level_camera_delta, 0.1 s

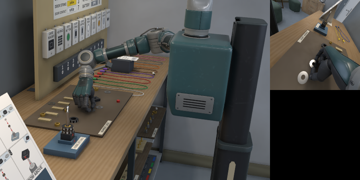R -148 596 1442, 22 97 -7, -25 -2 -97, 16, tips 17 21 107, 18 61 108, 7 44 71, -10 40 63, -21 39 57. Base. Camera 605, 2 32 95, 100 -6 0

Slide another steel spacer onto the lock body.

R498470487500506501485t500502499i501495498m500500497r500500498l500500498 B500500500
